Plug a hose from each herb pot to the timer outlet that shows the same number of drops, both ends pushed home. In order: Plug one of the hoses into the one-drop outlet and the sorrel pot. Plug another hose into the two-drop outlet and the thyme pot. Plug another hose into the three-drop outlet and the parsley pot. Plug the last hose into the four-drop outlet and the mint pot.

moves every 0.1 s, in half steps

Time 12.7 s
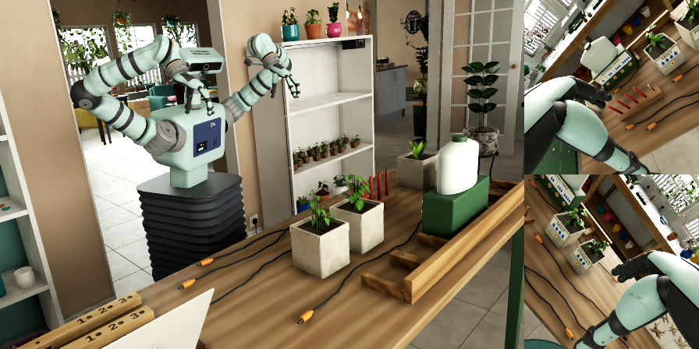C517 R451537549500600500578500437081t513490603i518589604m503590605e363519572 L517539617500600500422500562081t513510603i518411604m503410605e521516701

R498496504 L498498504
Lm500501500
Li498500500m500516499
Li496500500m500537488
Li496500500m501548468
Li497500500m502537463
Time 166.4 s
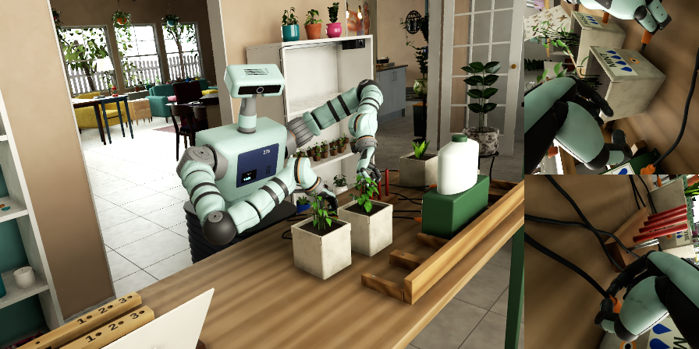C517 R543630543518594471574506567000t515530591i516545592m506538554e461609503 L577605544546584472566488574011t514477591i515444592m505463562e596545639

R526498522 L524498525 B500484498
R527496524501498498500 L526498526 B500484497
R526496526e536508517 L526496526501498498500 B500484497
R526498526500498500500e536508517 L526498526 B500484497
R527498524 L526498526 B500484497
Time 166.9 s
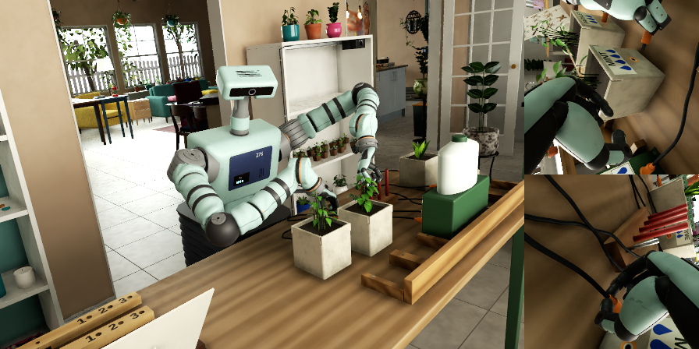C517 R544630543517594471574507567000t515530591i516545592m506538554e462610501 L578606544546584472566488574011t514477591i515444592m505463562e591548641

R524496525 L523496527500498500500 B500483498
R515494526499498497500 L515492526 B500482499
R512492524 L509492525e499506523 B501482498
R512496522 L510496524 B500483496
R514502514 L511500515 B499484495
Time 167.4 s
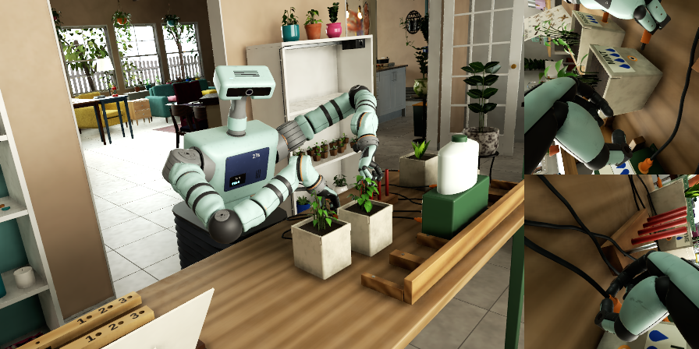C517 R544629545518594470574507567000t515530591i516545592m506538554e460609498 L579605546546584471566489574011t514477591i515444592m505463562e584549642

R515504511 L513502510503498499500 B499485496
R518504510503498499500 L514506508 B500487497
R520504510 L516506509 B500489498
R520502515 L518504514 B500490499
R516500518 L512502518 B500491499
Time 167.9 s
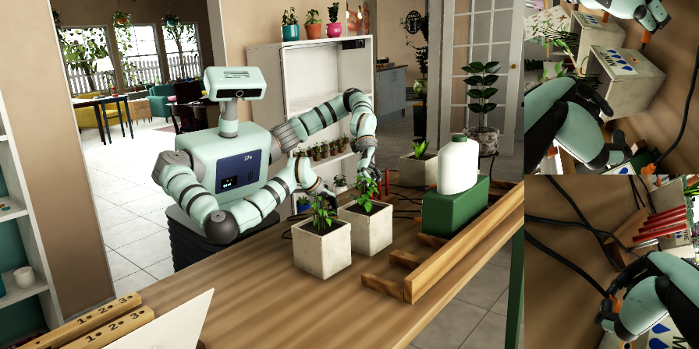C517 R543630543518594471574506567000t515530591i516545592m506538554e458609497 L578605544546584472566488574011t514477591i515444592m505463562e578551640

R512500514 L506500516500498500500 B500493499
R509500510 L504502510 B500493499
R508502508 L505504509 B500494499
R504502506500498500500 L502502505 B501495499
R502500505 L500502504 B501496499
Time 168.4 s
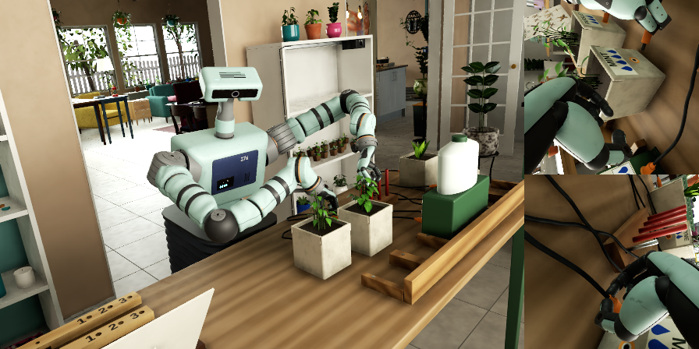C517 R543630543518594471574507567000t515530591i516545592m506538554e458608497 L578605544546584472566488574011t514477591i515444592m505463562e575552641

R501500503 L498502504
hold
R497500503
hold
R496502498
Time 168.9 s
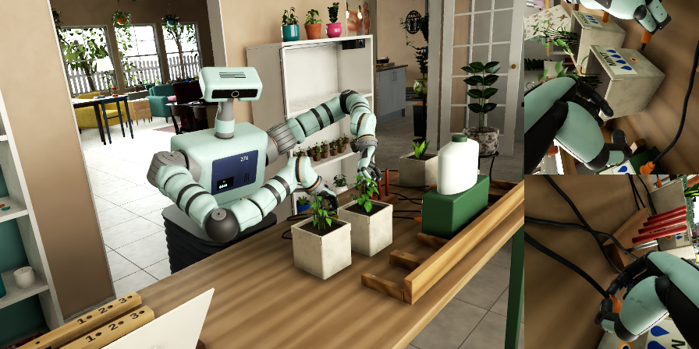C517 R543629544518594471574507567000t515530591i516545592m506538554e458608497 L578605545546584472566488574011t514477591i515444592m505463562e575552641

hold
hold
hold
R498504490500508500500 L511494500
R498508478500516500500 L530484500
R500508474500516500500 L553476492
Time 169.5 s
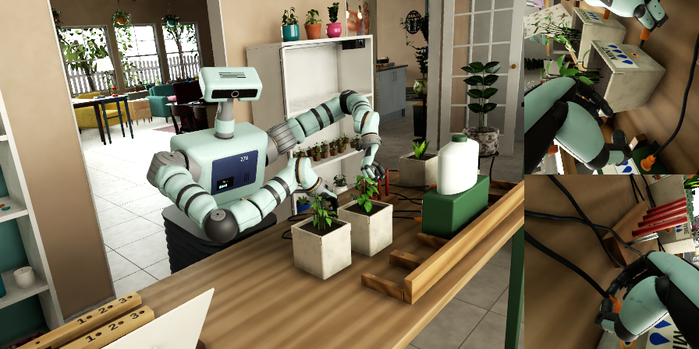C517 R543630541516594470578507563000t515530591i516545592m506538554e458608497 L582603545546584472566488574011t514477591i515444592m505463562e575552642

R504506476500514500500 L569472479
R506504481 L567478450505500504500
R506502485 L549490419512500514500
R505502487501502498500 L514510400517502522500e509506380
R502500490 L479528396522502526500e505526370
